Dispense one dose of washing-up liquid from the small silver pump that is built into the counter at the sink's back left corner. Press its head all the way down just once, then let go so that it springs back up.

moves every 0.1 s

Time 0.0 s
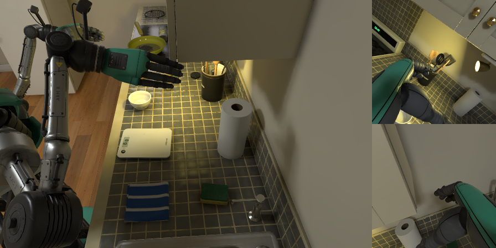C543 R481579390554560559582477448096t515488623i521606624m504606625r487607622l472604602e439599301 L402608492580530448443512419096t515512623i521394624m504394625r487393622l472396602e311666465

hold
Rt507504501i500503499m500501500
Rt537527501i501509496m500509499r500504499
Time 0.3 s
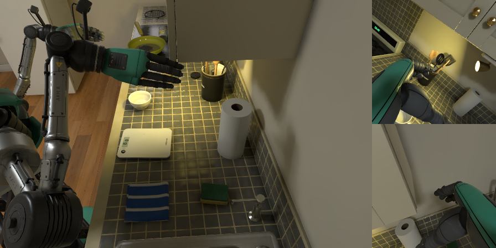C543 R481579390554560559582477448096t517489623i521606624m504606625r487607622l472604602e439599301 L402608492580530448443512419096t515512623i521394624m504394625r487393622l472396602e311666465

Rt557557487i503525486m500522495r499513495l497504497
Rt549581466i505530479m500538483r497528485l494509493
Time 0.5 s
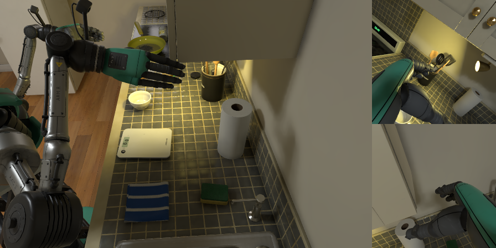C543 R481579390554560559582477448088t553514623i522616620m504617624r487612620l471605602e439599301 L402608492580530448443512419096t515512623i521394624m504394625r487393622l472396602e311666465

Rt509586453i504527478m500535479r496530480l490516486
Rt485559464l491516485
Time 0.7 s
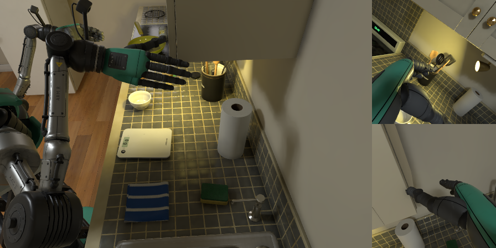C543 R481579390554560559582477448053t579572593i525635607m504645610r485634608l467612597e439599301 L402608492580530448443512419096t515512623i521394624m504394625r487393622l472396602e311666465

Rt480530482i501505495m501508492r498509492l495507492
Rt489509496i499500500m501500500l498502497
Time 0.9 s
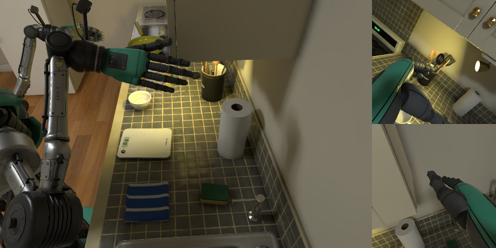C543 R481579390554560559582477448033t565597578i526639602m504651604r483641601l462619590e439599301 L402608492580530448443512419096t515512623i521394624m504394625r487393622l472396602e311666465

Rt496494506i493477517m500474518r500489509l499499501
Rt492479512i490443526m499427519r502449521l502477512
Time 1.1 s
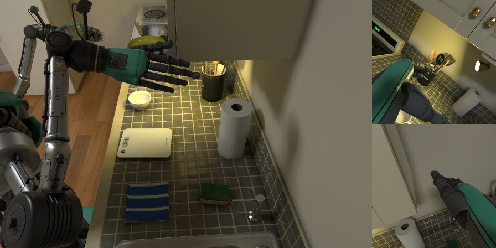C543 R481579390554560559582477448024t559600578i523632609m504645610r483640603l462617592e439599301 L402608492580530448443512419096t515512623i521394624m504394625r487393622l472396602e311666465

Rt483465511i494423518m501401483r505410499l510438506
Rt471457500i498440505m502426454r506416459l515426476
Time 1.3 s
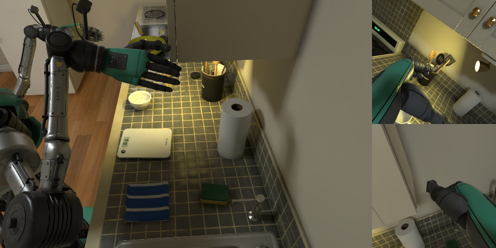C543 R481579390554560559582477448000t550582588i516584629m503575620r484586619l466588605e439599301 L402608492580530448443512419096t515512623i521394624m504394625r487393622l472396602e311666465

Rt472463493m503468458r506454450l511451456
Rr502489469
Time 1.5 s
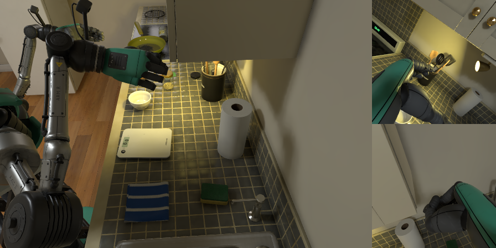C543 R481579390554560559582477448000t531555585i516555626m506545581r490541578l475539575e439599301 L402608492580530448443512419096t515512623i521394624m504394625r487393622l472396602e311666465

Rt492491497i500496499m500498493l503499486
Rt496497498i501494498m500500496r500500495l501500496
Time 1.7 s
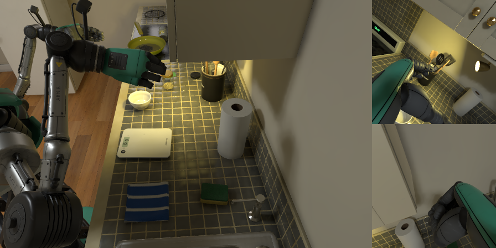C543 R481579390554560559582477448000t523546581i516552626m506543577r490540570l478539561e439599301 L402608492580530448443512419096t515512623i521394624m504394625r487393622l472396602e311666465

R505505497498500500500
R512513493495501499500
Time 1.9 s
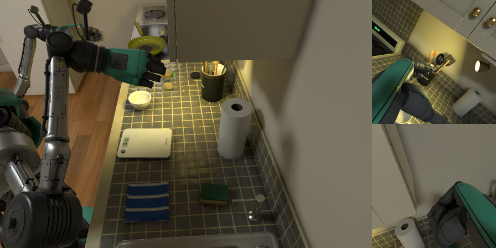C543 R482580390554560558582476448000t521545581i517548624m506544575r490540567l478539560e438599301 L402608492580530448443512419096t515512623i521394624m504394625r487393622l472396602e311666465

R519522487491502499500i500499500
R525529481489503499500i500499500
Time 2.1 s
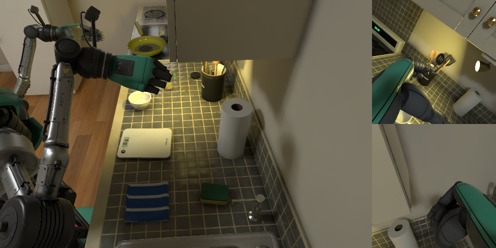C543 R486585387556563554581472448000t521545580i517548624m506544575r490540566l478539560e435600298 L402608492580530448443512419096t515512623i521394624m504394625r487393622l472396602e311666465

R528534476487504498500i500501500
R528536474487504498500
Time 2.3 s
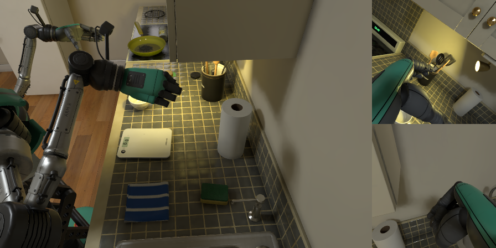C543 R491590384557567548580468449000t521544580i517547624m506544575r490540566l478539560e430600294 L402608492580530448443512419096t515512623i521394624m504394625r487393622l472396602e311666465

R526536475487503498500i500501500
R526535475487504498500
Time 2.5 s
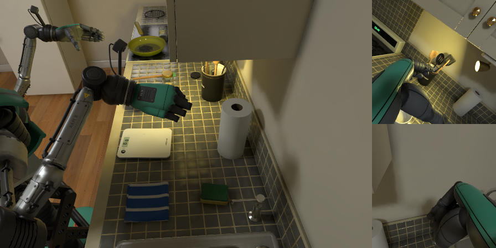C543 R498600376560571538578461451000t521544580i518546624m506544575r490540566l478539560e425599292 L402608492580530448443512419096t515512623i521394624m504394625r487393622l472396602e311666465

R527536476487504498500e492497497
R528537478486504498500i500502501
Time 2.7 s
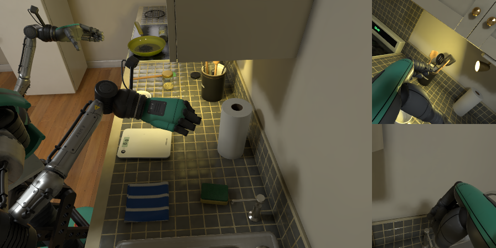C543 R504608371562573529576455453000t521544580i518546624m506544575r490540566l478539560e423598290 L402608492580530448443512419096t515512623i521394624m504394625r487393622l472396602e311666465

R529538481486504497500
R529538484486505497500
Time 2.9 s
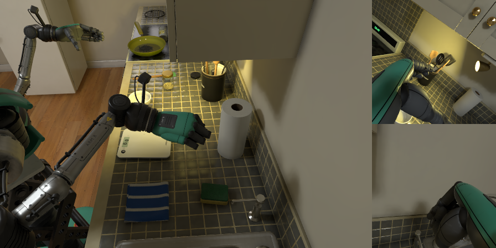C543 R511617366564575519574449456000t521544580i518547624m506544575r490540566l478539560e423597291 L402608492580530448443512419096t515512623i521394624m504394625r487393622l472396602e311666465

R530539487485505497500i499501500
R532539490484506497500
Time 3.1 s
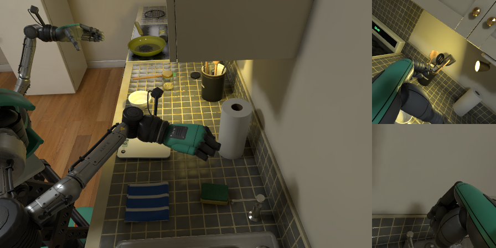C543 R517625363566575509571442460000t521544580i518547624m506544575r490540566l478539560e427596293 L402608491580530448443512419096t515512623i521394624m504394625r487393622l472396602e311666465

R533539493485506497500
R534539496485506496500
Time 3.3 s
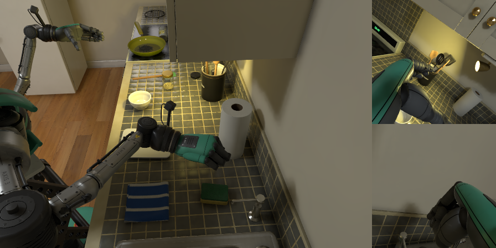C543 R525634360568574497568436464000t521544580i518546624m506544575r490540566l478539560e434597298 L402608492580530448443512419096t515512623i521394624m504394625r487393622l472396602e311666465

R532537496485505496500
R528532497487504497500
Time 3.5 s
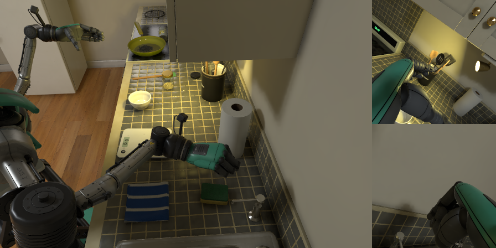C543 R532642359569571487565431469000t521544580i518546624m506544575r490540566l478539560e440599303 L402608492580530448443512419096t515512623i521394624m504394625r487393622l472396602e311666465

R523524497491504497500
R516517498494503497500
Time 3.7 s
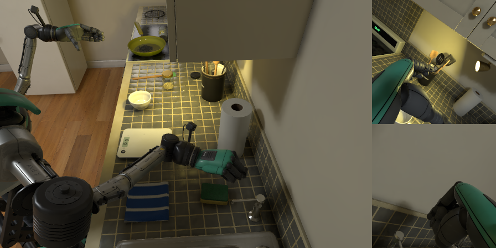C543 R536647358570569481563428472000t521544580i518546624m506544575r490540566l478539560e445602307 L402608492580530448443512419096t515512623i521394624m504394625r487393622l472396602e311666465

R509510499496502498500
hold
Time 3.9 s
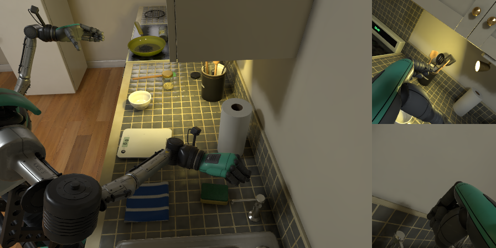C543 R540650358571566476561425474000t521544580i518546624m506544575r490540566l478539560e447603310 L402608492580530448443512419096t515512623i521394624m504394625r487393622l472396602e311666465

R501500500
hold
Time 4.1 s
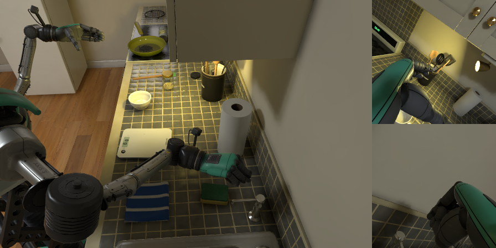C543 R540650357571566476561425474000t521544580i518546624m506544575r490540566l478539560e447604310 L402608492580530448443512419096t515512623i521394624m504394625r487393622l472396602e311666465

hold
R506503500
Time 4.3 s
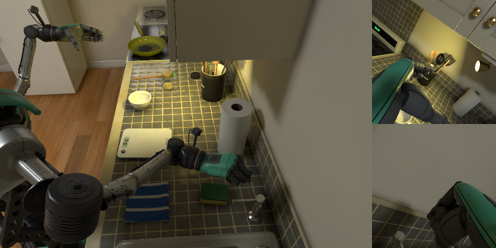C543 R540651357571566476561425474000t521544580i518546624m506544575r490540566l478539560e447604310 L402608492580530448443512419096t515512623i521394624m504394625r487393622l472396602e311666465

R517509499
R525520499
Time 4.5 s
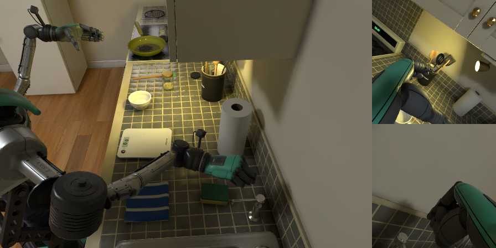C543 R545653357571566476561425474000t521544580i518546624m506544575r490540566l478539560e448605312 L402608492580530448443512419096t515512623i521394624m504394625r487393622l472396602e311666465

R527530499
R521532499
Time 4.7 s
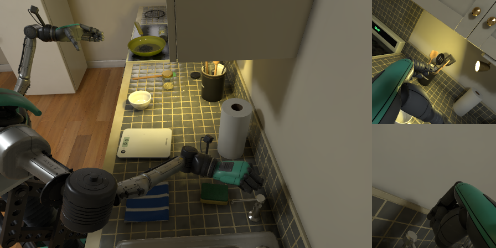C543 R551661357571566476561425474000t521544580i518546624m506544575r490540566l478539560e451607316 L402608492580530448443512419096t515512623i521394624m504394625r487393622l472396602e311666465

R511530500
R504524500
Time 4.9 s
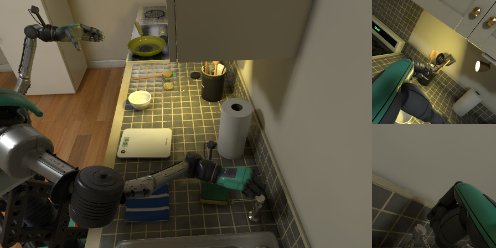C543 R552667357571566476561425474000t521544580i518546624m506544575r490540566l478539560e453610320 L402608492580530448443512419096t515512623i521394624m504394625r487393622l472396602e311666465

R500518500
R499514500
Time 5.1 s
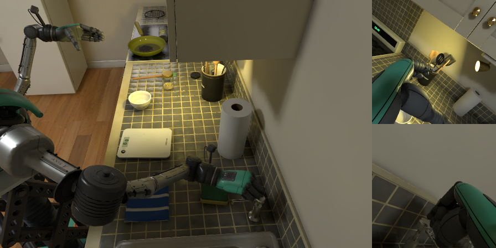C543 R552671357571566476561425474000t521544580i518546624m506544575r490540566l478539560e454612322 L402608492580530448443512419096t515512623i521394624m504394625r487393622l472396602e311666465

R500512500
R500511500
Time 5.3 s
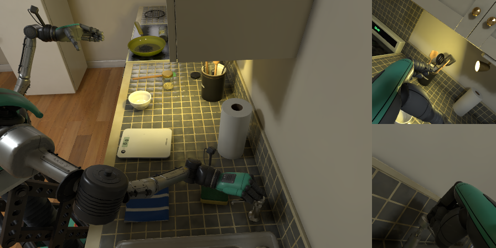C543 R552673357571566476561425474000t521544580i517546624m506544575r490540566l478539560e454613323 L402608492580530448443512419096t515512623i521394624m504394625r487393622l472396602e311666465

R500512500
R500513500i500502501
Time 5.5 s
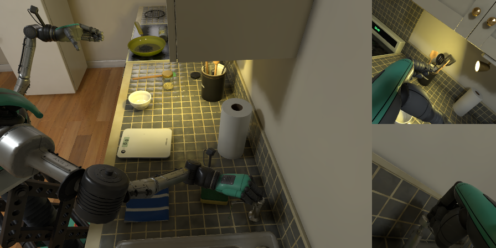C543 R552674357571566476560425474000t521544580i517548624m506544575r490540566l478539560e454614324 L401608492580530448443512419096t515512623i521394624m504394625r487393622l472396602e311666465

R501514500i500503501
R502515500
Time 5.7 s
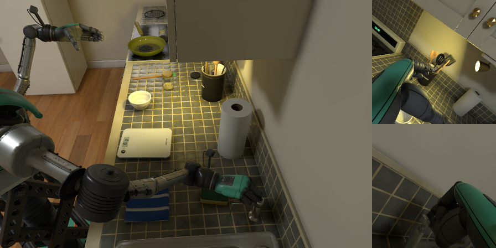C543 R552676357572566476560425474000t521544580i517551625m506544575r490540566l478539560e455615324 L401608492580530448443512419096t515512623i521394624m504394625r487393622l472396602e311666465

R502515499i500499500e503502507
R503515499i500497499
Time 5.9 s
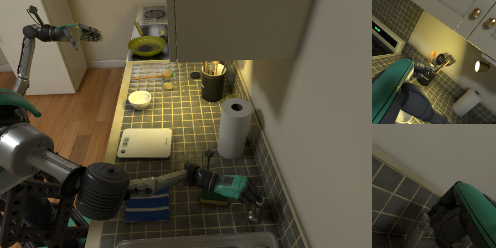C543 R551677358572565476560424474000t521544580i516555627m506544575r490540566l478539560e455615325 L401608492580530448443512419096t515512623i521394624m504394625r487393622l472396602e311666465

R504515498i500495499
R505515497i501494498
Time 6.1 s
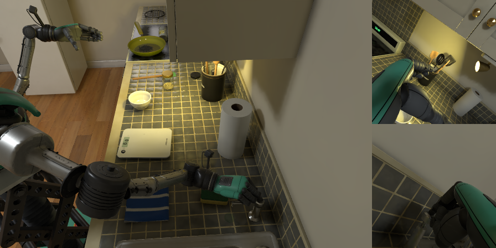C543 R551677358572565476559424474000t521544580i516557627m506544575r490540566l478539560e455615326 L401608492580530448443512419096t515512623i521394624m504394625r487393622l472396602e311666465

Ri501492498
hold
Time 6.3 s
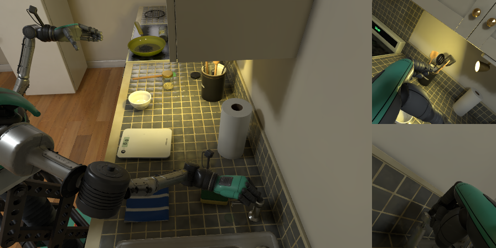C543 R551677358572565476559424474000t521544580i516556627m506544575r490540566l478539560e455615326 L400608492580530448443512419096t515512623i521394624m504394625r487393622l472396602e311666465

Ri501491497
Ri502489497
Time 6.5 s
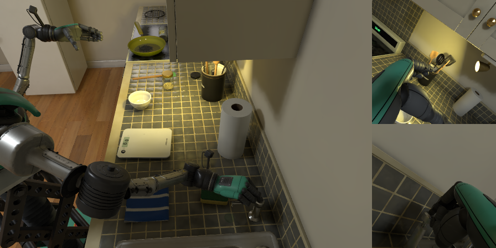C543 R551677358572565476559424474000t521544580i516557627m506544575r490540566l478539560e455615326 L401608492580530448443512419096t515512623i521394624m504394625r487393622l472396602e311666465

R505509497i502487496
R505500497i502485495
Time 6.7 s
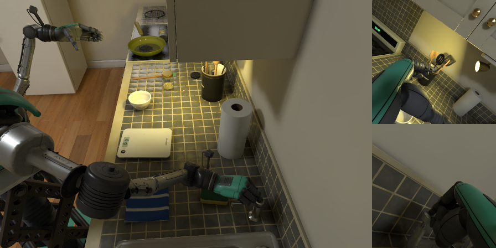C543 R551677358572565476560424474000t521544580i516555627m506544575r490540566l478539560e455615326 L401608492580530448443512419096t515512623i521394624m504394625r487393622l472396602e311666465

R505489497i502485495
R502479498i502486495
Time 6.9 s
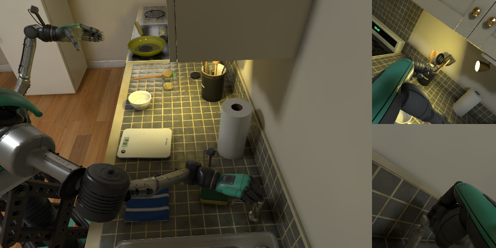C543 R552674357571566476560425474000t521544580i517550625m506544575r490540566l478539560e455613324 L402608492580530448443512419096t515512623i521394624m504394625r487393622l472396602e311666465

R498470499i502489496
R493461500i502490496
